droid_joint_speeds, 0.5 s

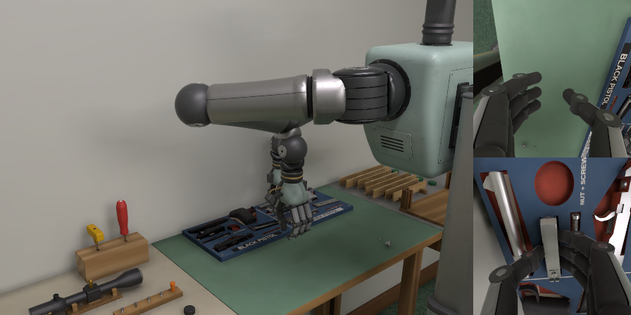R joints 82 0 -125 51 -57 15 -32, 616 -62 34, 0 0 -100, -100 1 0, 15, tips 0 -17 145, 23 15 146, 0 15 146, -23 16 146. L joints 85 42 -110 137 -76 -20 3, 317 177 135, 0 0 -100, 100 0 0, 29, tips 0 24 145, 23 -23 146, 0 -23 147, -23 -23 147. Torso joints 888. Base. Camera -528 1012 739, 75 -58 -32, -61 -79 0

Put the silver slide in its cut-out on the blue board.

[0.02, 0.02, 0.01, 0.04, -0.01, -0.01, 0.01, 0.85, 0.000, -0.022, 0.005, 0.000, 0.016, 0.005, 0.000, 0.015, 0.005, 0.000, 0.016, 0.005, 0.00, 0.00, 0.00, 0.00, 0.00, 0.00, 0.00, 0.76, 0.000, 0.000, 0.000, 0.000, 0.000, 0.000, 0.000, 0.000, 0.000, 0.000, 0.000, 0.000, 0.000, 0.000, 0.000, 0.000]
